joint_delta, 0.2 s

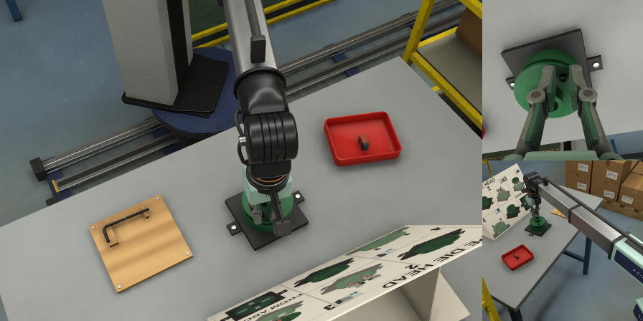R joints 68 92 231 231 0 -92 -7, 392 -855 78, 0 0 -100, -87 -49 0, 15. Torso joints 650. Base. Camera 461 -1328 944, -13 55 -83, 97 24 1

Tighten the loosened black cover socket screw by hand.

R500497500500500504501500 B500500500
